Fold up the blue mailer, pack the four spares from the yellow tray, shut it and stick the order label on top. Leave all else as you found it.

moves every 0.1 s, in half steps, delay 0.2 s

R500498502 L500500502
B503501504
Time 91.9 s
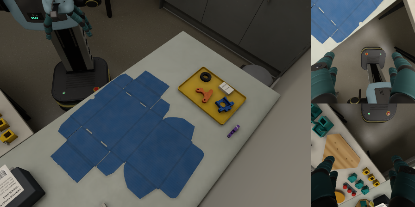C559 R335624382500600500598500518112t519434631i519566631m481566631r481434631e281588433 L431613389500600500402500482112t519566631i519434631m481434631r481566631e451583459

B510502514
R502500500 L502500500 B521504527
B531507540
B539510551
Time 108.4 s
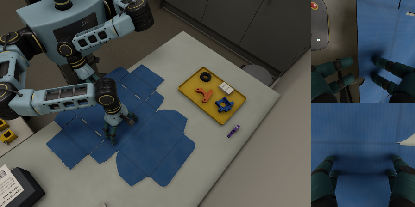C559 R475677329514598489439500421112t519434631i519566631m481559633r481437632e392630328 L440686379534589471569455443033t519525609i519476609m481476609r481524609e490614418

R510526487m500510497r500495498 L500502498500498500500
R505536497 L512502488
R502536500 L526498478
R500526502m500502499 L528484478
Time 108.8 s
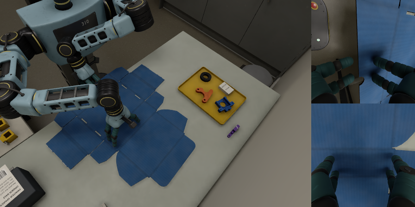C559 R478676326513599489437500422112t519434631i519566631m481562633r481436632e394630329 L439686379534589471569455443033t519525609i519476609m481476609r481524609e489614418

Rr500499500 L523468483
L516454488502500502500
Rr500498500 L514444488505500505500
R503522496 L521428481509500509500
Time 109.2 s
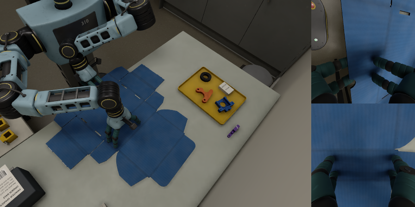C559 R478678326514598489437500422112t519434631i519566631m481566631r481435631e394631329 L443684376534589471569455443033t519524609i519476609m481476609r481524609e492614420

R505522493m500501500r500498499 L530412474510500512500
R515522484 L544398463510500514500
R522522475r500498499 L557394450510500514500
R529522470 L559408449508500511500
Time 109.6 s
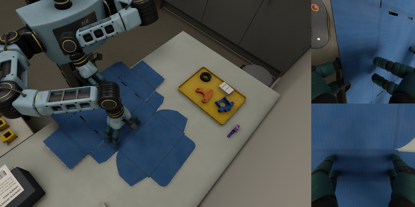C559 R478678326513599490437500422112t519434631i519566631m481566631r481435632e395631329 L446674373531592474571460442033t519524609i519475609m481476609r481524609e495612423

R532522467 L556426452507500507500
R534522467 L549440457i500502499
R532522467 L547446461502500502500
R524522476m500499500 L547450459
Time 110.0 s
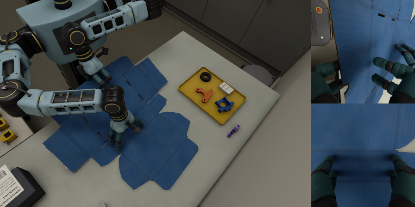C559 R481678323513599490437500422112t519434631i519566631m481567631r481434631e399631331 L454658366525595479573468440033t519524609i519475610m481475610r481524609e499610427

L547452457m500502499
L550454455
R505516493m500498501 L545460461
R505488493 L517496484500500500500
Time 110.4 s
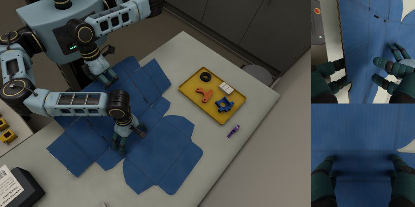C559 R485679319512599490437500422112t519434631i519566631m481567630r481433631e403631332 L461650360523595480573469440033t519524609i519476609m481475610r481524609e498608428

R501458492r500500501 L484534512
R470446499503500505500 L460566532
R436448510508500511500m500499501 L451576543
R437464512510500512500m500500501r500501500 L460558536
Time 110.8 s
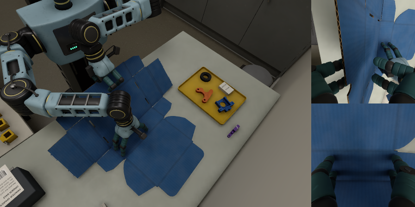C559 R486677318513599490437500422112t519434631i519566631m481566631r481433631e403631333 L465648356523595480574470439032t519524609i519476609m481476609r481524609e498608427

R458482508m500501500 Li500499500
R483494503 L492514509
hold
L499502504
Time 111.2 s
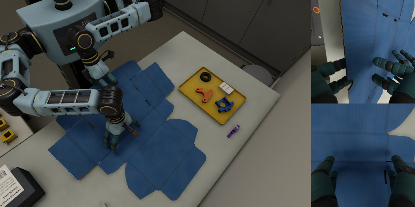C559 R478671319508599494437500422112t519434631i519566631m481566632r481433631e398628331 L459658361524595480573469440032t519524609i519476609m481476609r481524609e499610427

hold
Lm500500499
hold
hold
R502500502 Lm500499500
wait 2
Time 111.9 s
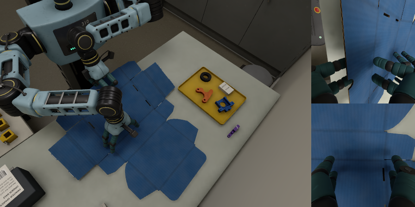C559 R477671319507600495437500422112t519434631i519566631m481566631r481434631e398628331 L459659361523595480573469440033t519524609i519476609m481476608r481524609e499611427

hold
R464490508505500507500 L488528510498500498500
R429486511510500514500 L479556519496500497500
R414494506510500514500 L474578524495500495500m500500501
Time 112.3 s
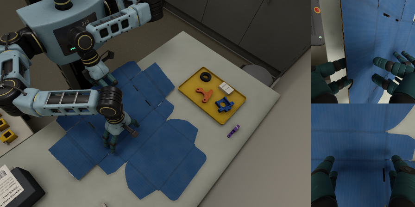C559 R477671319507600495437500422112t519434631i519566631m481566631r481434631e398628331 L459659361523595480573469440033t519524609i519476609m481475609r481524609e499611427

R415510499 L474584522495500493500
R424524494e430508483 L479584519495500493500
R430534493 L484578514495500495500
R450552496 L490556511
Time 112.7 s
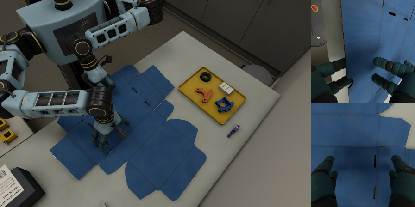C559 R466670320501600499437500422112t519434631i519566631m481566631r481434631e390628328 L456669364526594478573466440033t519524609i519476609m481475609r481524609e499613425

R472568500
R489558502 L502500502503500505500
R496538501 L509480497507500509500i500501500
Rr500502501 L521460485512500514500m500501499
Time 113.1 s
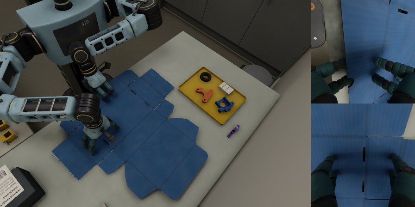C559 R457677319501600500437500422112t519434631i519566631m481566631r481433631e381630326 L453679366528593476572463441033t519524609i519475609m481475610r481524609e499617423

Rr500503501 L532450475514500516500
Rm500499500 L546456465516500517500i500503498m500502498
L553468458514500516500i500504497m500503498
L556486454512500514500i500504497
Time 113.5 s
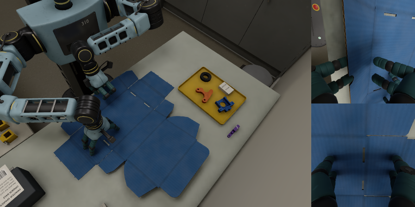C559 R457679319501600499437500422112t519433631i519567631m481567631r481432630e381631326 L456675364523595480574470439035t519524609i519473611m481474610r481524609e500617425

Rr500504502 L556500454510500512500m500503498
L553514458509500509500i500503498m500503498
Rt500501501r500505503 L547524461509500509500
Rt500502501i500499501 L540530468507500509500i500502500
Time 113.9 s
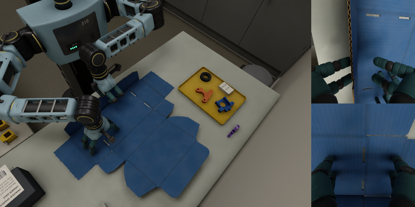C559 R457679319501600499437500422112t519433631i519567631m481566631r481432630e381632326 L462671359515598487576480438033t519524609i519476609m481475609r481524609e502619425

Rm500499501r500506502 L533534473507500509500i500501501
Rr500506502 L528536478507500509500m500501501
Rr500506502 L519532485507500507500i500499502m500500502
Rt499501500r500506502 L500508502504500503500
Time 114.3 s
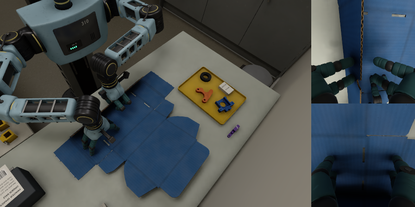C559 R457679319501600499437500422112t519434631i519567631m481566631r481432631e381632326 L470675353509599492577488437031t519524609i519478607m481477607r481524609e502623424

Ri500498500m500498501 L479488519498500498500i500499503m500499503
L458486536i500498503
L442492545500498500500
Ri500497501r500507502 L435514552509500508500m500499502
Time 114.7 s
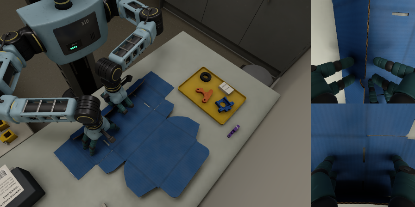C559 R457679319501600499437500422112t518434631i519567631m481567631r481433631e381632326 L470676352506600494577492436031t519524609i519477608m481477608r481524609e502624423

Rm500497501 L437532551514500514500
Rr500507503 L454530537512500514500i500500499
L474520522509500509500m500500499
Rt500502501r500508503
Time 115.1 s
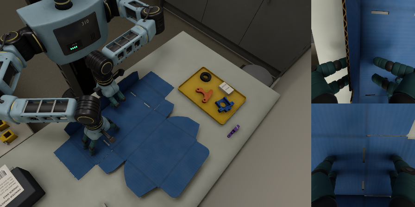C559 R457679319501600499437500422112t518434631i519567630m481567631r481433630e381632326 L462676359505600495577493437032t519524609i519476610m481476610r481524609e503624424

Rr500508503 L495502503
Ri500497502
Rm500497502r500508503
Rt500502501
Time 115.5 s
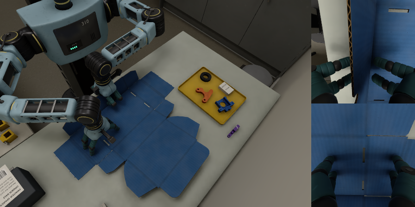C559 R457679319501600499437500422112t519434631i519567630m481567631r481433631e381632326 L458679363499600500577500436032t519524609i519476609m481476610r481524609e503626424

Ri500496502r500509503
L501502496
Rm500496501
L499502496
hold
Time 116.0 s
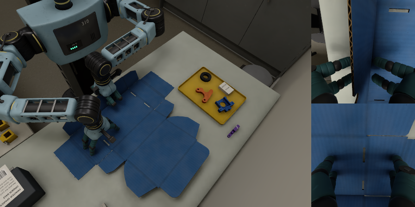C559 R457679319501600499437500422112t519434631i519567631m481567631r481433631e381631326 L458679363499600500577500436032t519524609i519476609m481476609r481524609e503626424

hold
Ri500495501m500496502r500509504
Rr500510504
hold
L516502517
L547502546
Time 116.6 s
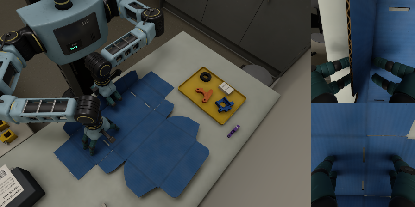C559 R457679319501600499437500422112t519434631i519566631m481566631r481433631e381632326 L457679362499600500577500436032t519524609i519476609m481476609r481524609e503626424

L575502575
Rm500495502r500511504 L591502591500502498500
Rt499502501 L596502598
Ri500495502 L597500601502502498500
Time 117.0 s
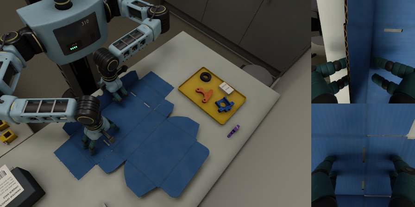C559 R457679319501600499437500422112t519434631i519566631m481566631r481433631e381631326 L463680368499600499577500436032t519524609i519476609m481476609r481524609e509626429

L599500601e559502623
Rr500511503 L599500601504502499500e549504625
L591502575504512499500e534508603
Rt500502501r500511503 L576504528502526498500e517508557
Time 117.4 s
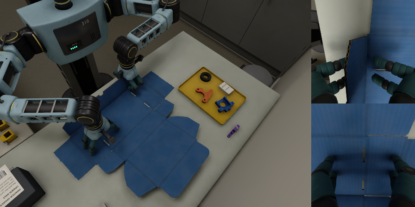C559 R457679319501600500437500422112t518434631i519566631m481567631r481433631e381631326 L481680386500600499577499436032t519524609i519476609m481476609r481524609e521627448

Ri500495503 L561504483502540500500
Rr500511504 L548502455502546500500
Rm500494502 L535500443502550498500
Ri500494502 L524500437500552498500
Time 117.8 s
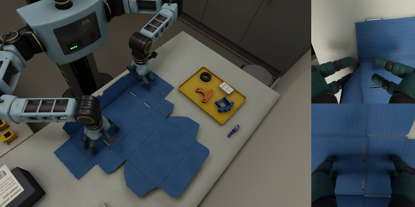C559 R457679319501600499437500422112t518434631i519567631m481567631r481434631e381631326 L493680390500600500566500425032t519524609i519476609m481476610r481524609e525628460

L514500435500552498500
L504498434498552500500m500501499
Rm500494502 L495494432498552500500
L486494433498552500500m500502499
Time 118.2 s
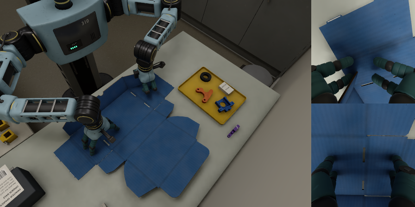C559 R457679319501600499437500422112t519434631i519566631m481566631r481433631e381631326 L497680381500600501542501409032t519524609i519476609m481475610r481524609e523629453

Ri500494502r500512504 L474494433500550498500
L464496433500550498500
L452498436498550500500
Rt500502500 L440502442498552500500
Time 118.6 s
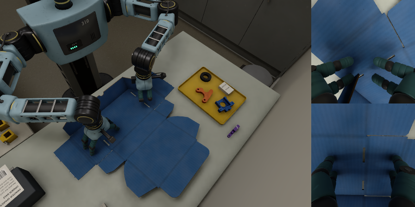C559 R457679319501600499437500422112t519434631i519566631m481566631r481433631e381631326 L495679372500600501518501402032t519524609i519476609m481475609r481524609e519629444

L431506452498552500500
L425508464500552500500
L425508476500552500500
Rr500513504 L429506489500552500500
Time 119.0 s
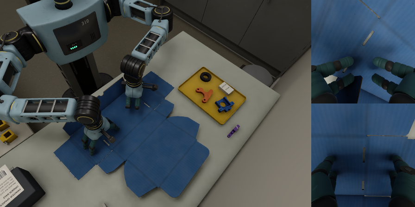C559 R457679319501600499437500422112t519434631i519566631m481566631r481433631e381631326 L485679362500600500486500401032t519524609i519476609m481476609r481524609e513629433

Rm500493503 L436504498500550500500
L442502505500550500500m500501500
L477500504500548502500
Rt500502501i500493502 L531496499500546502500
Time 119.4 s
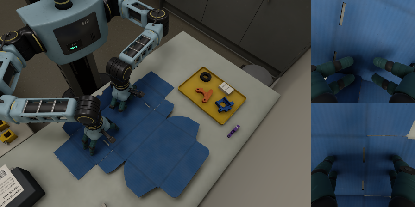C559 R457679319501600499437500422112t519434631i519566631m481566631r481433631e381631326 L474680360501600500458501409032t519524609i519476609m481476609r481524609e508630428

L579490500498536500500
L608482511496524499500
L617472519490512498500m500499500
Rt500502502r500514504 L617462517478502497500
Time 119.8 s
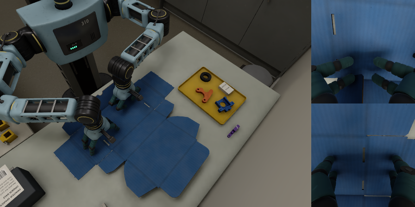C559 R457679319501600499437500422112t519434631i519566631m481566631r481433631e381631326 L479679360500600500438500422032t519524609i519476609m481477609r481524609e509630429

L611460504468496495500
Ri500494503 L606466485462494494500
L602476468459494493500
L602488456457494493500
